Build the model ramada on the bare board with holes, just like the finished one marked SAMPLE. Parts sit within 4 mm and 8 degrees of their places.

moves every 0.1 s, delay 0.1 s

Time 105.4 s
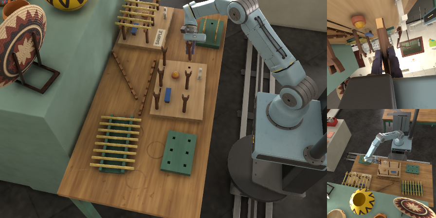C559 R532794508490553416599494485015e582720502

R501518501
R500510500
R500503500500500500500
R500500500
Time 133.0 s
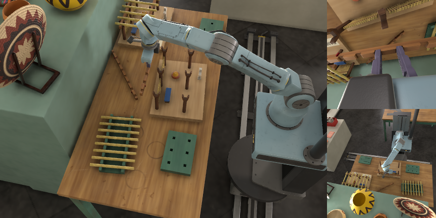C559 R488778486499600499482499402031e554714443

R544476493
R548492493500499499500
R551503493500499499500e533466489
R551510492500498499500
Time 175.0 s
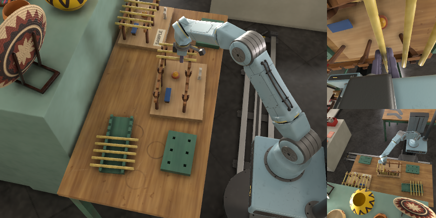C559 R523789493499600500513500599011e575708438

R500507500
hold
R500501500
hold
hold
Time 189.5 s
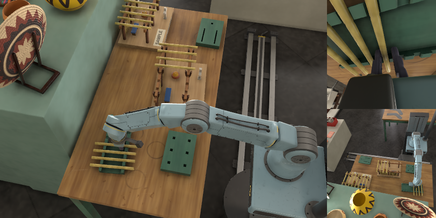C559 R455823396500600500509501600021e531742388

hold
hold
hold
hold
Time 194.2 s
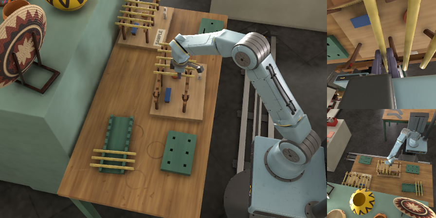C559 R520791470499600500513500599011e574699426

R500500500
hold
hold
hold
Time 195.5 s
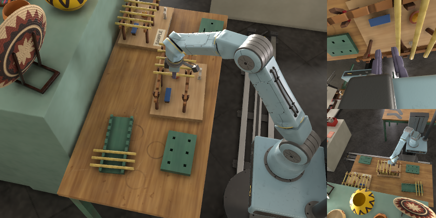C559 R512778459499600500513500599021e573694418

R468508458
R468509458
R469510458500499500500
R468510458
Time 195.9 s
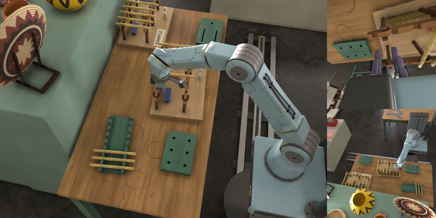C559 R498781441499600500512500599021e565696410

R468510458
R468510458
R468511457500499500500
R468512458
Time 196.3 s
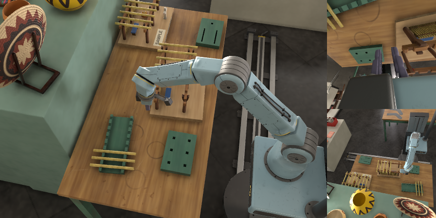C559 R484786422499600500511500599021e555702401

R469513459
R469516459
R470520460500499501500
R472525463
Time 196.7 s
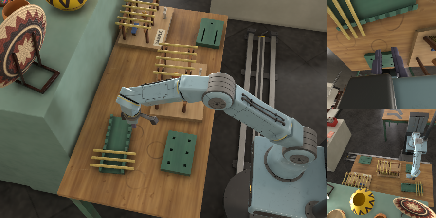C559 R470791404500600500510501599021e545712392

R475530466500499500500
R480536474
R487537483
R493532492
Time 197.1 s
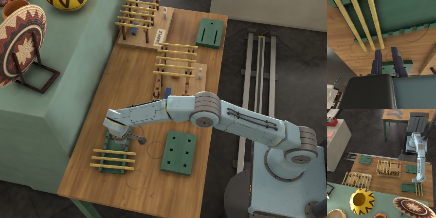C559 R459805389500600500509500600021e536726384

R497524497
R500512499
R501504500
R500500500
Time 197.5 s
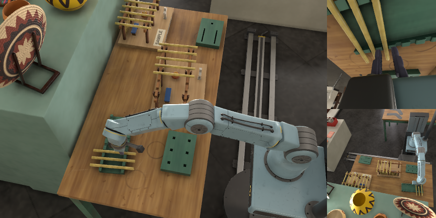C559 R457815387500600499509501600021e533733383

hold
R499501500
R494509501
R490517501
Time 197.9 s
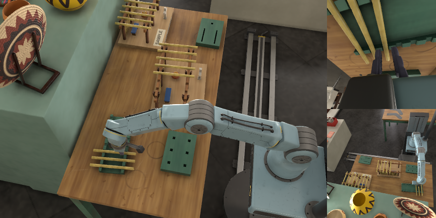C559 R457816387499600499509501600021e533733383

R493520501
R497515502
R499508502
hold
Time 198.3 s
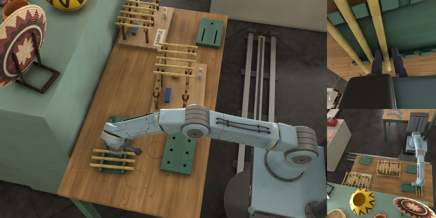C559 R454823388500600499509501600021e530741383

hold
R501499500500500500479
hold
R500500500
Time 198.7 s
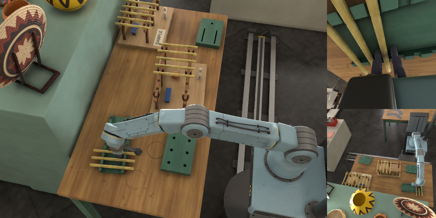C559 R454823388500600499509501600014e530742384

hold
hold
hold
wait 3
R501488500
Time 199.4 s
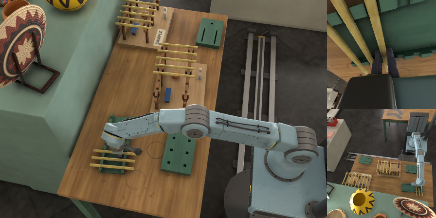C559 R454823388499600499509501600011e530742384

R502475502
R509464511
R517462521
R524462528
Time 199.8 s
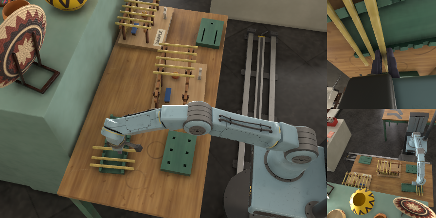C559 R456814389499600500509501600011e532734384

R528468531500501500500
R530472534
R531475535
R532477536
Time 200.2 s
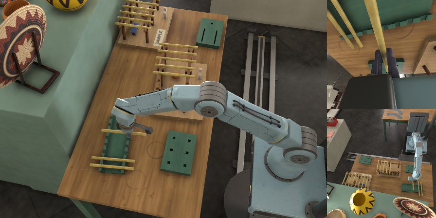C559 R468799403499600500510501599011e542716392

R532478535
R532478536500501499500e526475521
R532478536e526477520
R532478537500501500500e526479516
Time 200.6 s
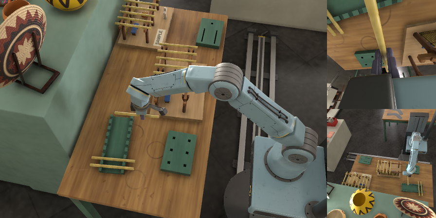C559 R482789418499600500510500599011e553704400

R532478535
R532479536
R533480537
R533482537500501499500
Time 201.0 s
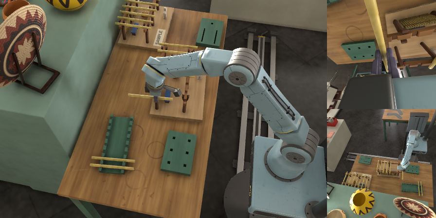C559 R496780434499600500511500599011e565695407

R533485537
R533494538500501500500
R533503537
R525516528
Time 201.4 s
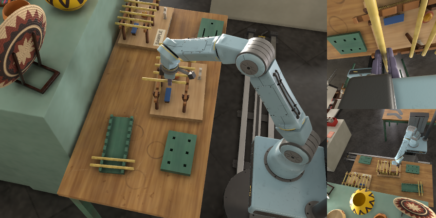C559 R510774451499600500512500599011e575690413

R514525516
R506526507
R502519502
R501510500
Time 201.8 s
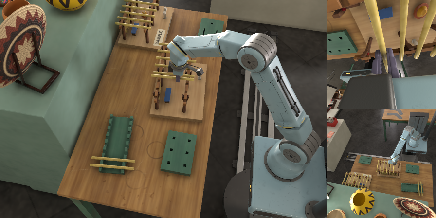C559 R518783459499600500513500599011e576692418

hold
hold
hold
R500503500
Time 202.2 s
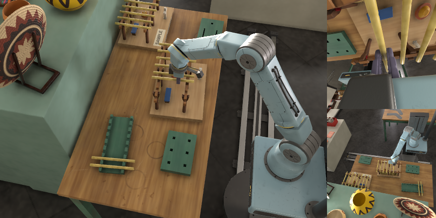C559 R518786459499600500513500599011e575693419

R500507500
R500509500
R500508500
R500507500
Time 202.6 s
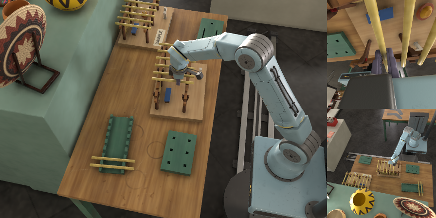C559 R518788459499600500513500599011e575694419

R500507500
hold
hold
hold
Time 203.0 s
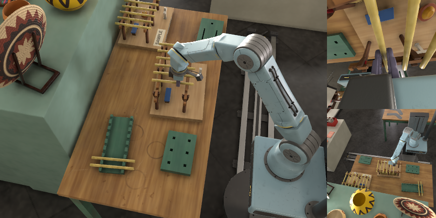C559 R518791459499600500513500599011e574695420

R500500500500500500510
hold
hold
hold
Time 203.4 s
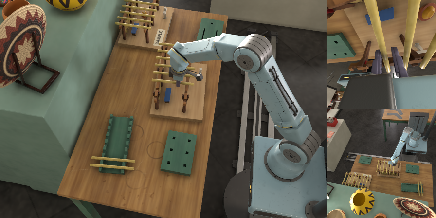C559 R518791459499600500513500599021e574695420

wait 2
R500500499
R499498498
R499488498
R499476498
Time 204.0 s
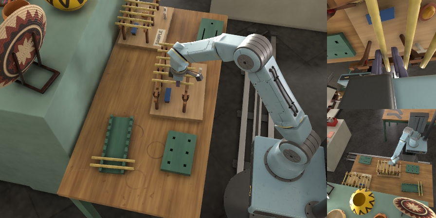C559 R518790459499600500513500599021e574695420

R494467490
R485467481
R476480470
R471495462
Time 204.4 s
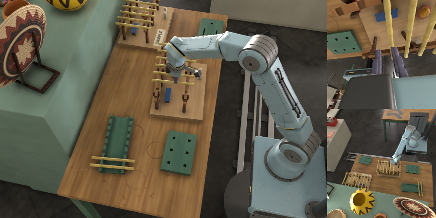C559 R514777453499600500513500599021e576690415

R469507459499499500500
R469512460
R468516460
R468517460
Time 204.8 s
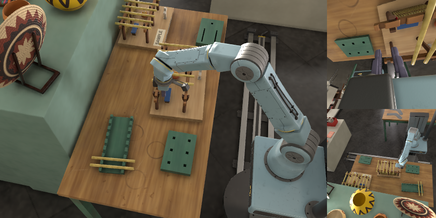C559 R500780435499600499512501599021e569692408

R469517460500499500500
R470516461
R470516461
R470517461500499500500
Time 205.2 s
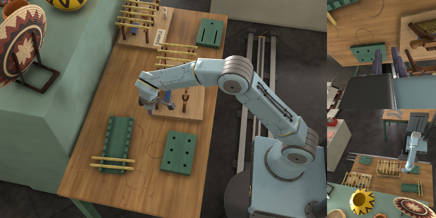C559 R487787418499600499511501599021e558698400

R470517461
R470517460
R469518460
R470519462
